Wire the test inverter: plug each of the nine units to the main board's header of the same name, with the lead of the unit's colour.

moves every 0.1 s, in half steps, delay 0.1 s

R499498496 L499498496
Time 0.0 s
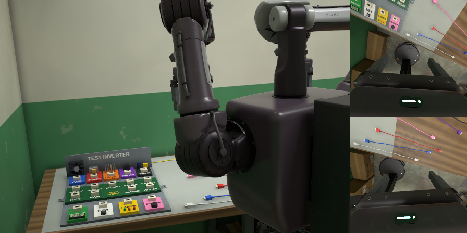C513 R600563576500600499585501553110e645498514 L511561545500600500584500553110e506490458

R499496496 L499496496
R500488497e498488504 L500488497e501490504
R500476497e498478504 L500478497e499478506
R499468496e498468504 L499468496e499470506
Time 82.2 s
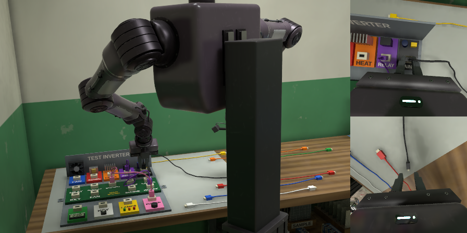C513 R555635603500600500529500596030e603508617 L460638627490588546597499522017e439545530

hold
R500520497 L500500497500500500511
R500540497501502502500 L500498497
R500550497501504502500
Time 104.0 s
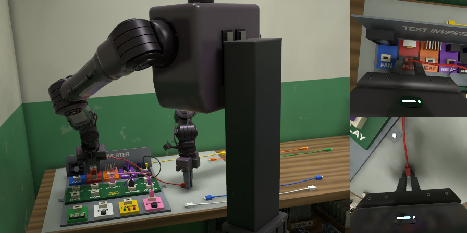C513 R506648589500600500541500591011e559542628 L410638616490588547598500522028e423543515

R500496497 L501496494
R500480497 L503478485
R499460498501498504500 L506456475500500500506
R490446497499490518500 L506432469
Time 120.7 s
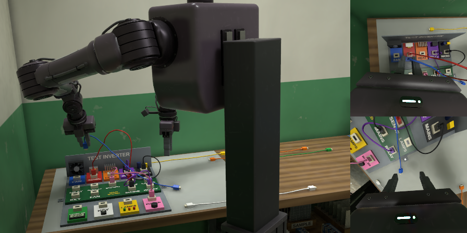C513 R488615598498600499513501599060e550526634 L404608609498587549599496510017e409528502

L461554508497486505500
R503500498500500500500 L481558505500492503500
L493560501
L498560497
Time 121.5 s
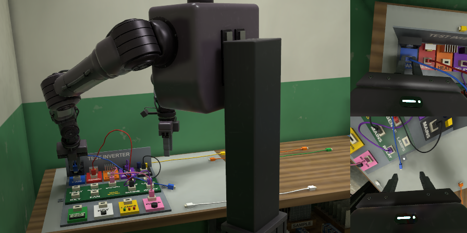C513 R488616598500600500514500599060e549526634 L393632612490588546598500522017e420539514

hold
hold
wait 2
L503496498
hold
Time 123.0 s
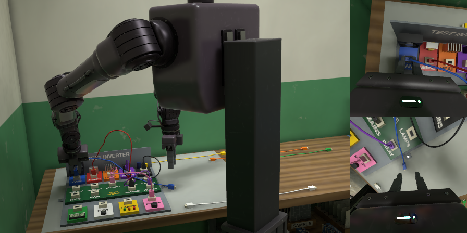C513 R491628591500600500517500599029e546531633 L394636612490588547598500522017e421540515

R508530484500502500500 L502522499
R502516493e503516495 L502526499
L500528497
R500500503 L500530497
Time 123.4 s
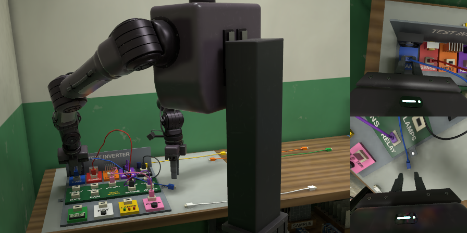C513 R493635587500600500519500598030e545536631 L393637612489587548598500522017e422541516

L502522499
L502510496
L502502496
L503498498
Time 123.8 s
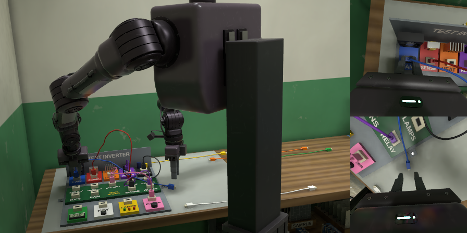C513 R493636588500600500519500598030e546536631 L393638612490587548598499522017e423541516

hold
hold
hold
hold
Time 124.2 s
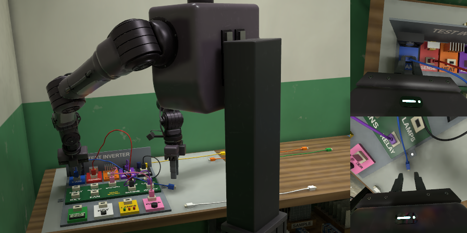C513 R493635588500600500519500598030e546536631 L393638612490588547598499522017e422541516

hold
R500520497500498500500 L503498498501500502511
R502540499500496500500 L500496497
R503550498501494502500 L500496497500500500500
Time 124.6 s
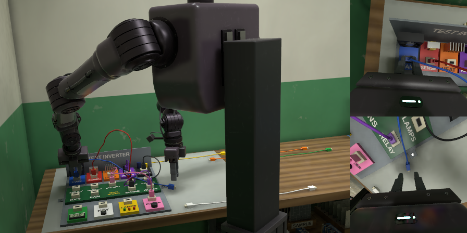C513 R493639588500600500518500598030e546537630 L393638612489587547598500522017e422541515

R503550498501494502500
R503534498500496500500
R499514498500498500470
R500504497
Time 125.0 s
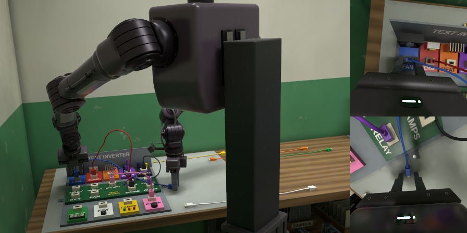C513 R493648588500600500514500599030e545541628 L393637612489588547598500522028e422541515

hold
hold
hold
hold
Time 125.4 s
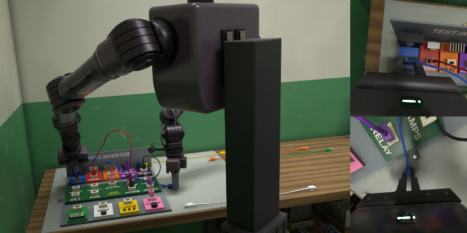C513 R493648588500600500514500599011e545541628 L393637612489588547598500522028e422541515

R500496500 L503496495
R499476498 L504478486
R498454497499498506500 L506454475500500500506
R490436500496492524500e556458522 L506430465
R478424502492484545500e600442523 L510412461
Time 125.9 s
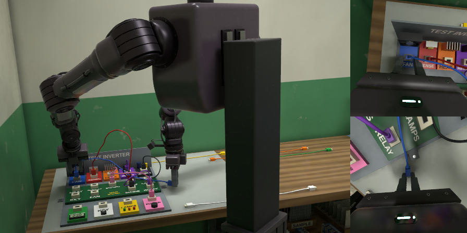C513 R493643588498600499513501599011e547539629 L394633610489588547598500522028e417539510

R473420501489478557500 L519404462500500497500
R470420504491478563500 L527404463502500496500e469460451
R463424511495478568500 L543412464501500492500
R454426516496480569500 L560422463502500486500
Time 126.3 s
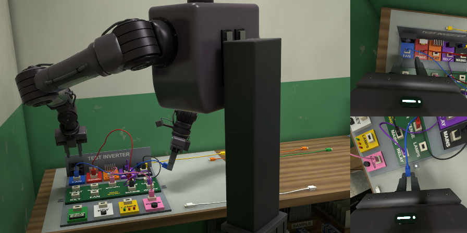C513 R487626589461591490497509599011e572527631 L397613601490587548597499522034e408530496

R448436521498482565500 L573434460504500482500
R446446525501486560500 L580440460505500481500
R456460522503490549500 L584442462505500481500e493486462
R471472515502492534500 L586442463504498479500
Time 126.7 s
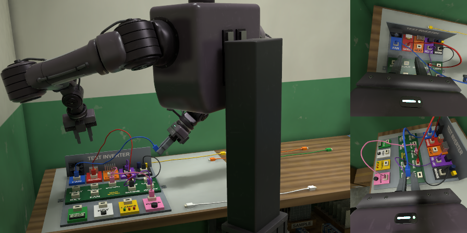C513 R476612593424563481479505598011e586523627 L413597593500587550597487522034e405527484

R487484506501496517500 L591448464504500479500
L598458463504500479500
L602476465504500479500
L605494468504500479500
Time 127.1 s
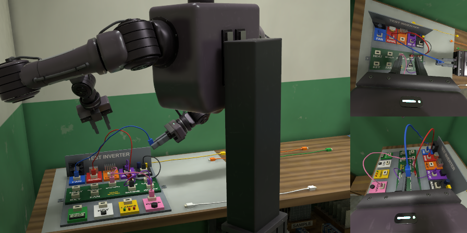C513 R472608596416550479475500597011e586524627 L433586585513584553593472523034e405525476

L605504471504500479500e506520488
L604512474504500479500e507520492
R500500500501500502500 L600522488504500482500
L592534504503500485500
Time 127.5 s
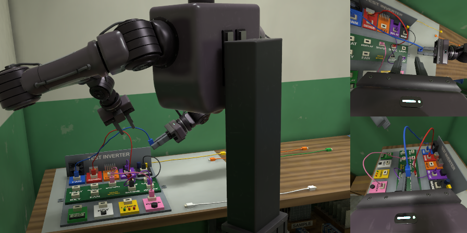C513 R472608596416550479476500597011e586524627 L456586579525579555588457522034e406530473

L562546527503500490500
R500498497 L533550545
L514542547
L505528542
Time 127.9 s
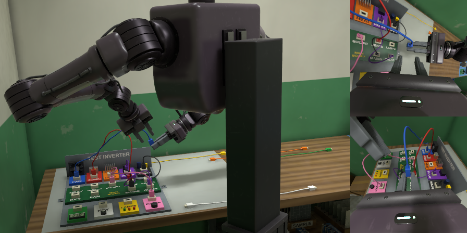C513 R472608596416550479476500597011e586524627 L470596584531576556584450521034e410539481

L501520537
L502514532
L501506517
hold
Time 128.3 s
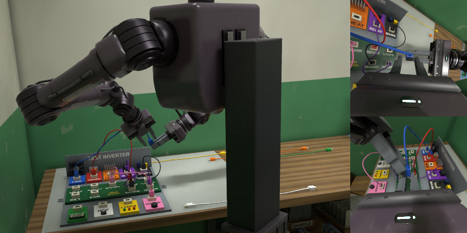C513 R472608596416550479476500597011e586524627 L471601594531576556584450521034e412543489

hold
hold
hold
hold
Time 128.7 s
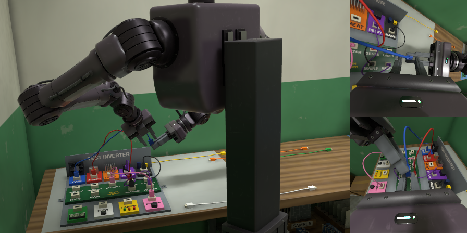C513 R472608596416550479476500597011e586524627 L471601595531576557584450521034e412543490

L499500498
hold
hold
hold
L499496496498502507500
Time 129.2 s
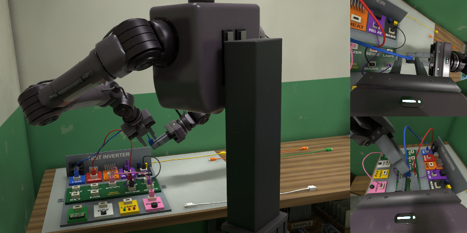C513 R472608596416550479476500597011e586524627 L471602595531576557584450521034e412543490

L499494496496502514500
L500490497495502517500
L500492497494502518500
L502504503496500514500e504488535
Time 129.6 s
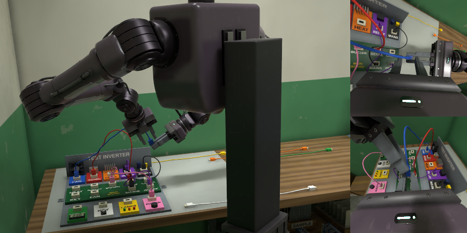C513 R472608596416550479476500597011e586524627 L471600595524581554589460521034e412541494

L503516508498500507500
L501512504
L502502499
L502498496500500500500
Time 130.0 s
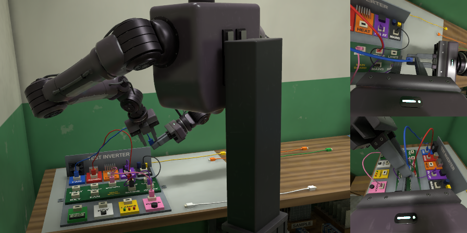C513 R472608596416550479476500597011e586524627 L471603596520583552591464522034e413540498

L502498496500500500466
hold
hold
hold
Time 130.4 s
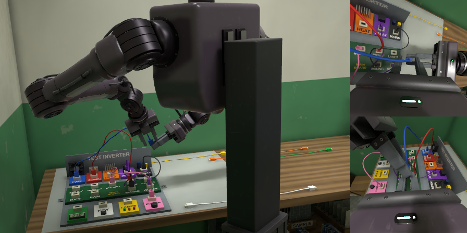C513 R472608596416550479476500597011e586524627 L472603596520583552591464522032e413540499

hold
hold
R500498497500500500519
hold
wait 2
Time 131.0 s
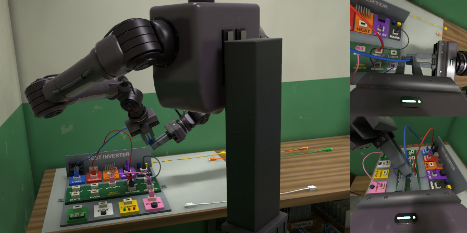C513 R472608596416550479475500597011e586524627 L472603596520583552591464522017e413540499

hold
hold
R503498498 L499496496
R520490502 L489482486500500503500
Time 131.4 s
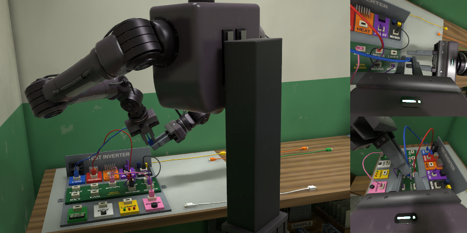C513 R472608596416550479475500597030e586524627 L471603596520583552591464522017e413540499

R537484509500500497500 L475470474
R552492530503500490500 L447470465499500508500
R560506550505500483500 L421478461497500515500
R562518563505500478500 L404486459496500518500e477464455
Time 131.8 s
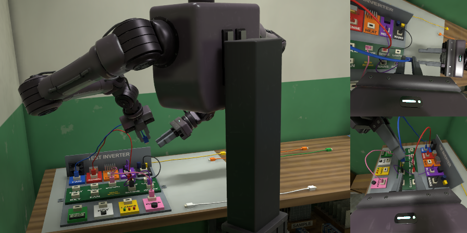C513 R480606600418553479476500597030e592518624 L465598592517584551592468522017e410537494

R564526572506500475500 L398494461498500520500e479466448
R564528574506500472500 L401512461496502521500e487478451
R563528573506500472500 L406532462495502519500e494490454
R564528574507500474500 L409546462496500518500e498496456
